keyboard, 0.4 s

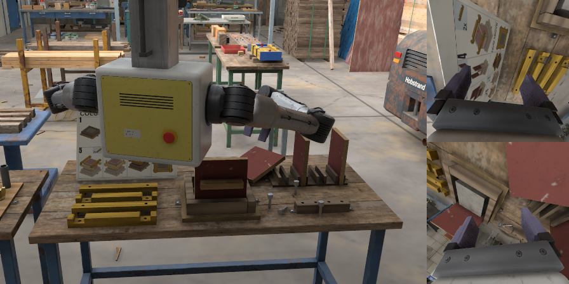R 180 622 1707, -31 89 -33, 72 45 53, 82. L -261 537 1754, 14 99 1, 11 0 -99, 94. Camera 826, 1 36 93, 100 -2 0

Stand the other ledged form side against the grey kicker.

R> d35 f47 w68 z12
